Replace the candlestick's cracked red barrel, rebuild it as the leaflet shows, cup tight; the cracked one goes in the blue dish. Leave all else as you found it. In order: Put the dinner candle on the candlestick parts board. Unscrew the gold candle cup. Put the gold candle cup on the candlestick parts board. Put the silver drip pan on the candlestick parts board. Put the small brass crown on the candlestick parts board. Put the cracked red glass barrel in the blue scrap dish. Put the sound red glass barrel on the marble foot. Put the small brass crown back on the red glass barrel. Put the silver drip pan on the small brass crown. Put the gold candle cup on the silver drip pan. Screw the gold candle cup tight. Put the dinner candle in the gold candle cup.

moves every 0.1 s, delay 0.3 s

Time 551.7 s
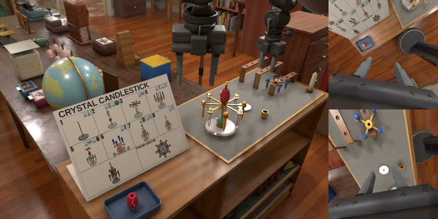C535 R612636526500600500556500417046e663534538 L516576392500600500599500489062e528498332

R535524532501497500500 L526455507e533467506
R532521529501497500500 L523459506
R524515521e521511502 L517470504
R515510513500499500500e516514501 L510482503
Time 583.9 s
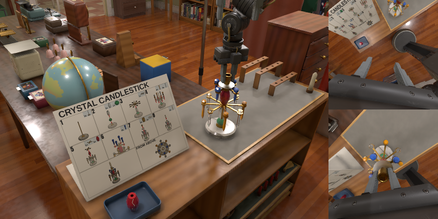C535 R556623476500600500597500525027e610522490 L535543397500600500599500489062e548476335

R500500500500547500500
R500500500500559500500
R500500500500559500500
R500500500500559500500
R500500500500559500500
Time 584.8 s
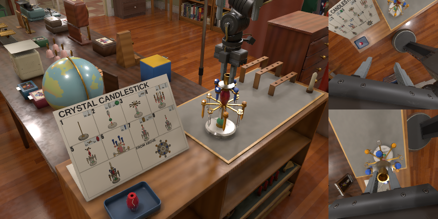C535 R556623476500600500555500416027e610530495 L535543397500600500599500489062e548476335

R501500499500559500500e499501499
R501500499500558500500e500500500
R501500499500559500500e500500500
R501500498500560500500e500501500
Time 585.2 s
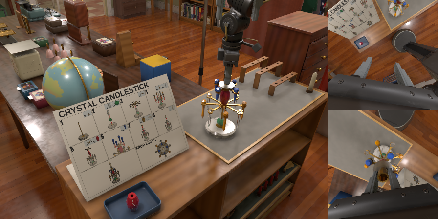C535 R556623476500600500474500403027e610534497 L535543397500600500599500489062e548476335

R501500498500560500500e500501500
R501500498499558500500e500500500
R500500498499558500500e500500500
R500500498500559500500e500498499
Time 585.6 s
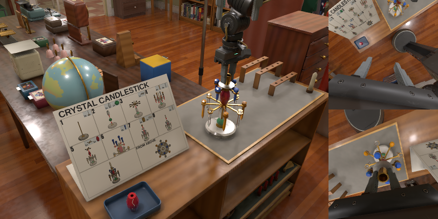C535 R556624476500600500411500455027e610534497 L535543397500600500599500489062e548476335

R500500498500559500500e500500500
R500500498500559500500e500501500
R500500498500559500500e500501500
R499500498500560501500e501500501
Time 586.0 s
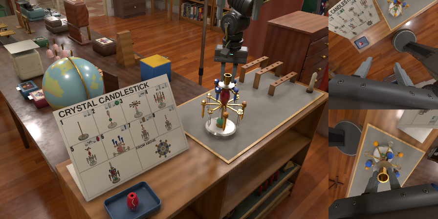C535 R556624476500600500406500535027e610534496 L535543397500600500599500489062e548476335

R499500499500559501500e500499500
R499500499500559501500e500502501
R499500499500559500500e500501500
R499500499500556500514
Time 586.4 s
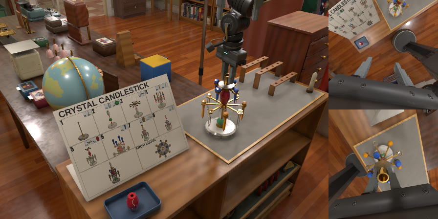C535 R556624476500600500463500593027e610534496 L535543397500600500599500489062e548476335

R499500499500536500509
R499500500500515501500
hold
R501500500500496500500
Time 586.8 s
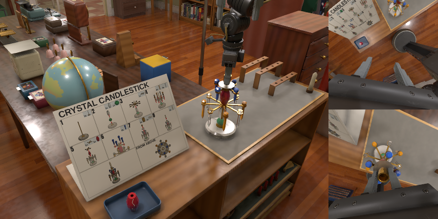C535 R556624476501600500540500592037e610535497 L535543397500600500599500489062e548477335

R501500500500477500500e500491497
R500500500500456500500
R500500500500443500500
R500500499500441500500
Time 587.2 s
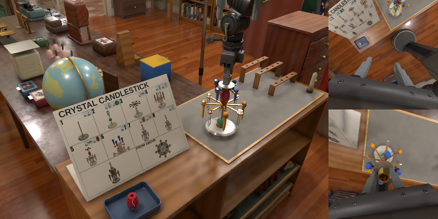C535 R556624476500600500540500591036e610536497 L535543397500600500599500489062e548477335

R500499500500441500500e500484492
R500500501500441500500
R501499500500441500500
R501500500500441500500
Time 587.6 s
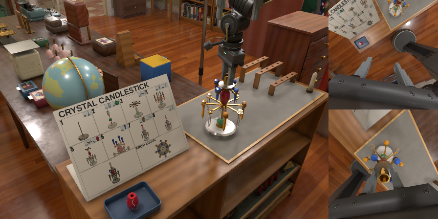C535 R556624476500600500465500594036e610531495 L535543397500600500599500489062e548476335

R500500500500440500500e500492495
R500500500500441500500e500497498
R500500500500441500500e500500500
R501500500500441500500e500500500
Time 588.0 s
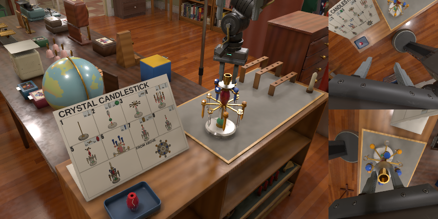C535 R556624476500600500407500536036e610525492 L535543397500600500599500489062e548477335

R500500500500441500500e500500500
R500500500500440500500e500501501
R500500500500440500500e501501502
R500500500500441500500e501500501
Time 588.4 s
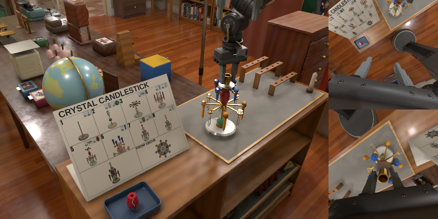C535 R556624476500600500410500456036e610524491 L535543397500600500599500489062e548477335

R500499500500441500500e501499500
R500499500500441500500e501498500
R501500500500441500500e500498499
R501500500500441500500e500499500
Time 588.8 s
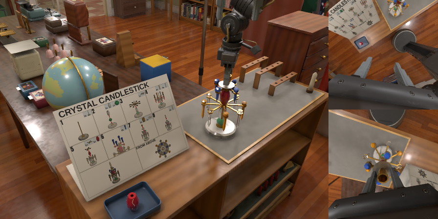C535 R556624476500600500473500404036e610525491 L535543397500600500599500489062e548477335

R500500500500441500500e500501501
R500500500500441500500e500502502
R500500500500440500500e500501501
R500500500500440500500e500499499
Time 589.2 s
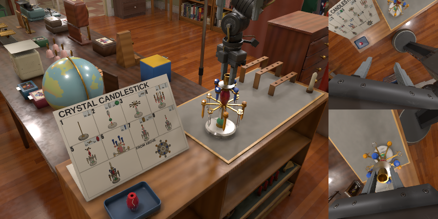C535 R556624476500600500553500415036e610524491 L535543397500600500599500489062e548476335

R500500500500441500500e500499499
R500500500500444500500
R500500500500464500500
hold
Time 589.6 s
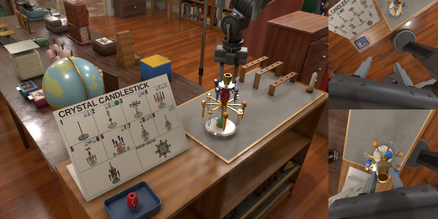C535 R556624476500600500598500483036e610524491 L535543397500600500599500489062e548476335

R501499500500498500500
R501499501500500500486
hold
R500500500
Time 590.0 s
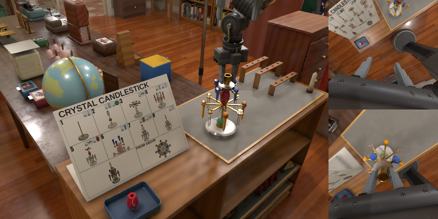C535 R556624476500600500597500525036e610523490 L535543397500600500599500489062e548476335

hold
hold
hold
R500500500500523500500
R500500500500546500500
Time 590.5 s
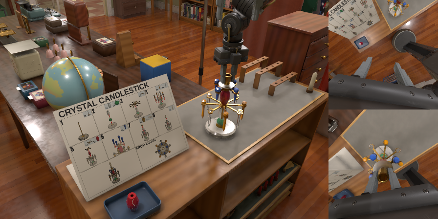C535 R556624476500600500597500525028e610523490 L535543397500600500599500489062e548476335

R500500500499559500500
R500500500499559500500
R500500500500559500500
R500500500500559500500
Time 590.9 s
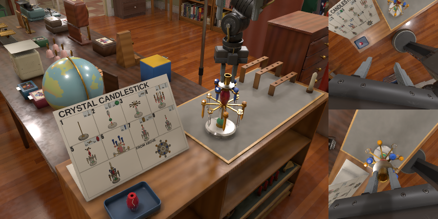C535 R556624476500600500599500484028e610525492 L535543397500600500599500489062e548476335

R500500500500559500500
R501500500500559500500e501509505
R501500499500559500500
R501500499500560500500e501502502
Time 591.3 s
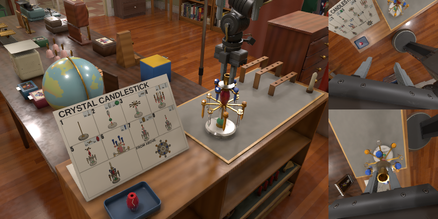C535 R556624476500600500554500416028e610531495 L535543397500600500599500489062e548476335

R501500499500559500500e500499500
R501500499500559500500e500500500
R501500499500559500500e500500500
R500500499500559500500e500501500
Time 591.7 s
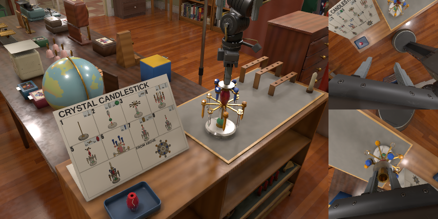C535 R556624476500600500474500403028e610534497 L535543397500600500599500489062e548477335

R500500499500558500500e500500500
R500500499500559500500e500500500
R500500498500560500500e500498499
R500500498500559500500e500499499
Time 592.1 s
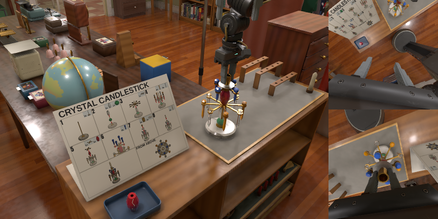C535 R556624476500600500411500453028e610534497 L535543397500600500599500489062e548476335

R500500498500560500500e500500500
R500500499500560500500e499503500
R500500499500559500500e499500499
R500500499500560500500e499501499
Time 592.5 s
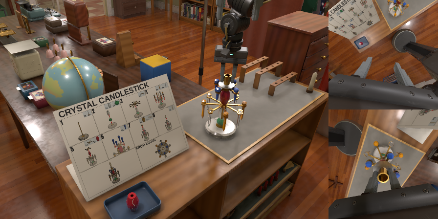C535 R556624476500600500406500535028e610534497 L535543397500600500599500489062e548477335

R499500499500559500500e499499498
R499500499500559500500e500501500
R499500499500559500500e500501500
R499500499500555500514
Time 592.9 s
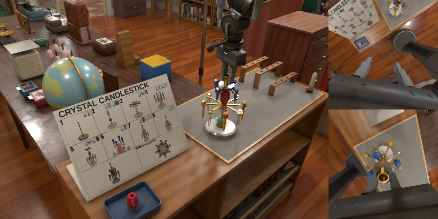C535 R556624476500600500463500593028e610534497 L535543397500600500599500489062e548476335

R499500499500536500508
R499500500500515500500
hold
R501500500500496500500
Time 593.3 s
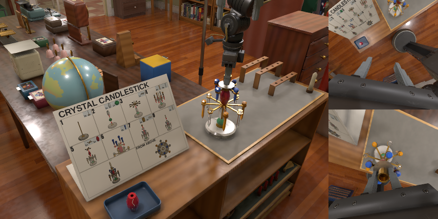C535 R556624476500600500539500592037e610535497 L535543397500600500599500489062e548476335

R501500500500477500500
R501500500500455500500
R500500500500443500500e500485494
R500500500500441500500
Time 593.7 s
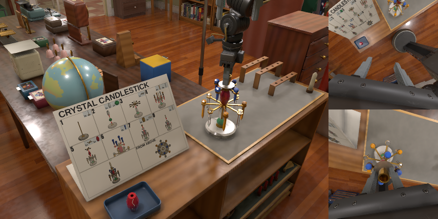C535 R556624476500600500541500591036e610536497 L535543397500600500599500489062e548476335

R500499500500441500500
R501499500500441500500e500485493
R501500500500440500500
R501500500500441500500
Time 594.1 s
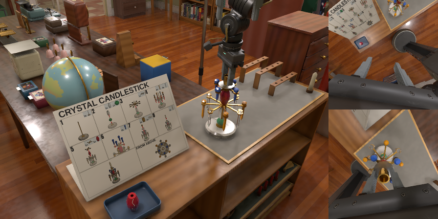C535 R556624476500600500465500594036e610531495 L535543397500600500599500489062e548477335

R500500500500441500500
R500499500500440500500e500495497
R500500500500440500500e500500500
R500500500500441500500e500501501
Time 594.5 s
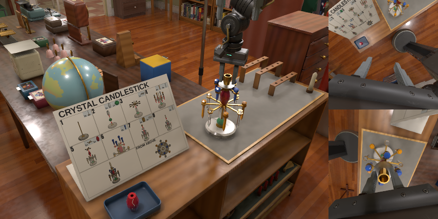C535 R556624476500600500407500537036e610526492 L535543397500600500599500489062e548476335

R500500501500441500500e500501501
R500500500500441500500e501500501
R500500500500441500500e501500501
R500500500500440500500e500500500
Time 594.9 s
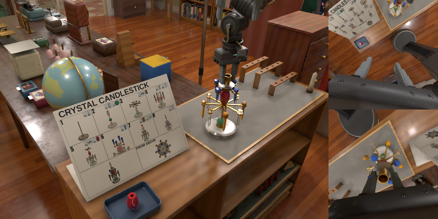C535 R556624476500600500410500456036e610525491 L535543397500600500599500489062e548476335

R500499500500441500500e500499500
R500500500500440500500e500500500
R500500500500440500500e500499499
R501500500500440500500e500500500
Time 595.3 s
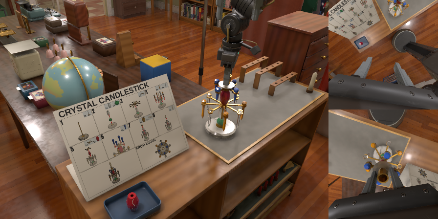C535 R556624476500600500473500404036e610525491 L535543397500600500599500489062e548476335

R501500500500441500500e501499501
R500500500500441500500e500501501
R500500500500441500500e500500500
R500500500500441500500e500501501
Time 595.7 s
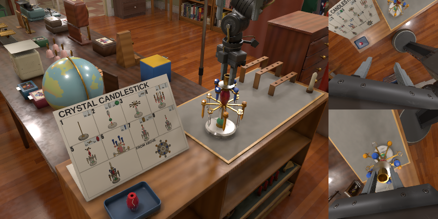C535 R556624476500600500553500415036e610524491 L535543397500600500599500489062e548477335

R500500500500441500500
R500500500500444500500
R500499500500463499500
hold
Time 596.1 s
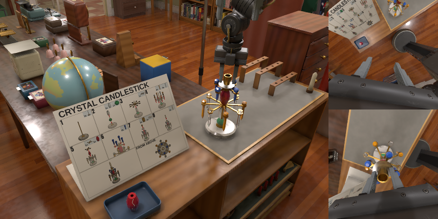C535 R556624476500600500598500482036e610524491 L535543397500600500599500489062e548476335

R500500500500498500500
R501500501500500500486
R501500501
hold
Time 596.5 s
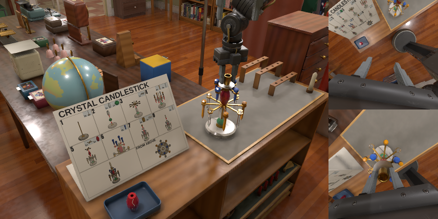C535 R556624476500600500597500525036e610522489 L535543397500600500599500489062e548476335

hold
hold
hold
R500500499500523500500
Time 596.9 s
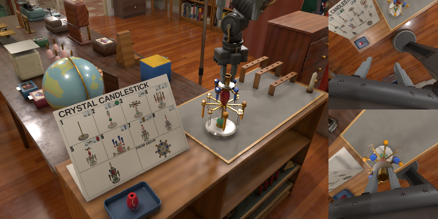C535 R556624476500600500597500525027e610522489 L535543397500600500599500489062e548476335

R500500499500547500500
R500500500500559501500
R500500500500560501500
R500500500500559500500
R500500499500560500500
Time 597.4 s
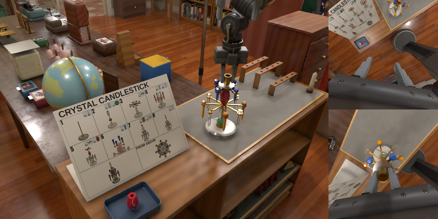C535 R556624476500600500599500485027e610524491 L535543397500600500599500489062e548476335

R500500499500559501500
R500500499500559501500
R500500499500559501500e501511506
R500500499500560501500e501504503
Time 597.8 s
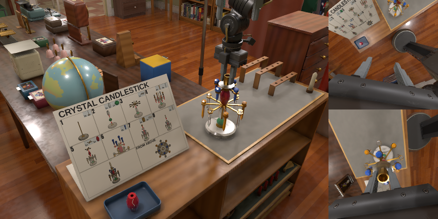C535 R556624476501600500554500416027e610530494 L535543397500600500599500489062e548476335

R500500499500559500500e501500501
R500500499500559500500e500498499
R500500499500560500500
R500500499500559500500e500500500
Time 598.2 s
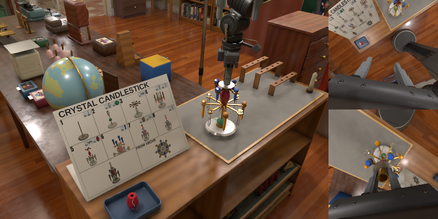C535 R556624476500600500475500403027e610534497 L535543397500600500599500489062e548476335

R500500499500559500500e500500500
R500500499500560500500e500498499
R500500499500560500500e500501500
R500500499500559500500e500500500
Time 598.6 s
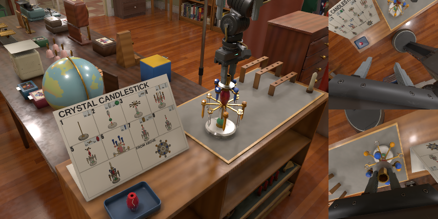C535 R556624476500600500412500453027e610535497 L535543397500600500599500489062e548476335

R500500499500559500500e500500500
R500500499500560500500e500498499
R500500499500560500500e500501500
R500500499500559500500e500500500
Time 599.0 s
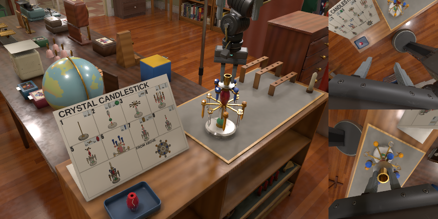C535 R556624476500600500406500534027e610535497 L535543397500600500599500489062e548476335

R500500499500559500500e500500500
R500500499500559500500e500500500
R500500499500559500500
R500500499500556500514
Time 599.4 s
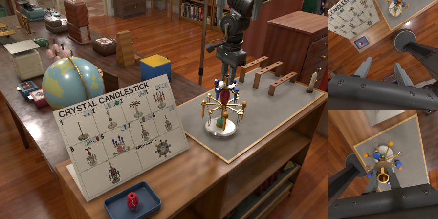C535 R556624476500600500463500593027e610534497 L535543397500600500599500489062e548476335

R499500499500537500509
hold
R500500500
R501500500500496500500
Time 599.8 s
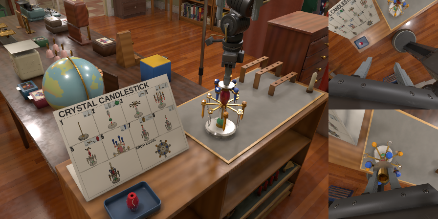C535 R556624476500600500540500592027e610537497 L535543397500600500599500489062e548476335

R501500501500477500500e501491499
R500500501500456500500
R500499500500443500500
R500500499500440500500
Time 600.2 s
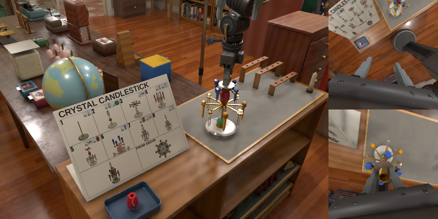C535 R556625476500600500540500592036e610538497 L535543397500600500599500489062e548476335

R500499500500440500500e501484494
R501500500500441500500
R501499501500441500500
R500500500500441500500e500484491
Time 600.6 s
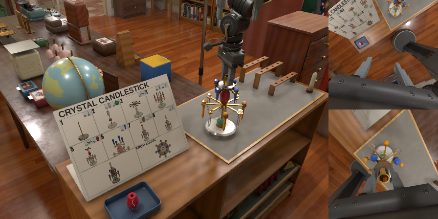C535 R556625476500600500464500593036e610533496 L535543397500600500599500489062e548476335

R500500500500441500500e500488493
R500500500500441500500e500493496
R500500500500441500500e500498499
R500500500500441500500e500500500
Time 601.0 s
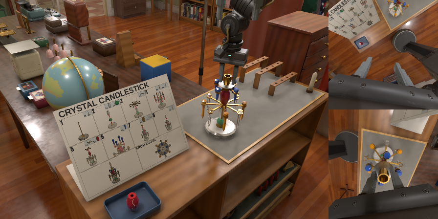C535 R556624476500600500407500537036e610527493 L535543397500600500599500489062e548477335

R500500500500441500500e500499499
R500499500500440500500e500500500
R500499500500440500500e500501501
R501500500500441500500e500501501
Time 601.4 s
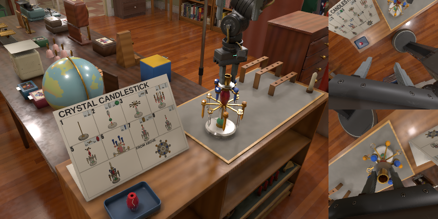C535 R556625476500600500410500456036e610525491 L535543397500600500599500489062e548476335

R500500500500441500500e500500500
R500500500500440500500e500500500
R500500500500441500500e500501501
R501500500500441500500
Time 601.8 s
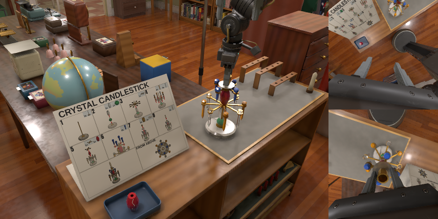C535 R556624476500600500473500404036e610525491 L535543397500600500599500489062e548476335

R500500500500441500500e500498499
R500499500500441500500e500501501
R500500500499441500500e500503502
R500500501500441500500e501500501
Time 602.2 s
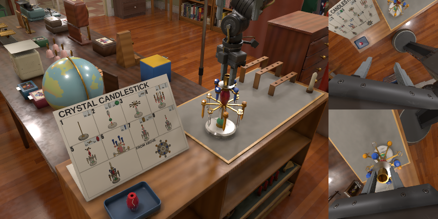C535 R556624476500600500553500415036e610525491 L535543397500600500599500489062e548476335

R500500501500441500500e500500500
R501500500500444500500
R501500499500464500500
R501500499500485500500
